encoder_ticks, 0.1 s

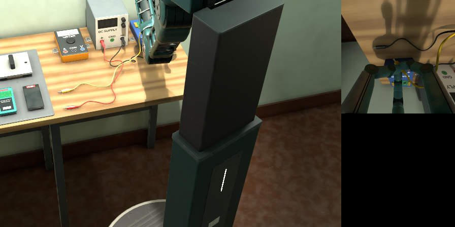R joints 28 28 80 -37 -110 -70, 475 -282 79, 24 -13 -96, 81 57 12, 0, tips 0 -1 143, 10 6 148, -10 6 148. Torso joints 691. Base. Camera -767 811 1311, 51 -50 -70, -64 -76 8
2367,2368,2961,1623,802,1254,0,0,-1,143,10,6,148,-10,6,148,691,0,0,2048

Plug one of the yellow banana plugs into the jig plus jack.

2418,2396,2955,1793,787,1343,12,0,6,138,-16,-9,127,16,-9,127,691,0,0,2048
